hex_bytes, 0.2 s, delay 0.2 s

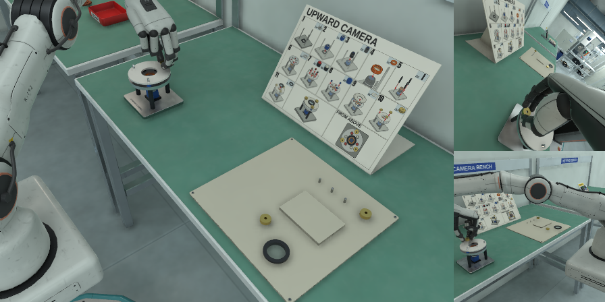R -187 598 1050, 1 100 -1, 63 -1 -78, 16, tips 22 46 175, 34 83 178, 9 85 178, -14 61 79, -31 59 72. Camera 720, 0 68 73, 100 0 0

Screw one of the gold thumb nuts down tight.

80280F8057FD81880BFE4800800800800800800800800800800800800800800800
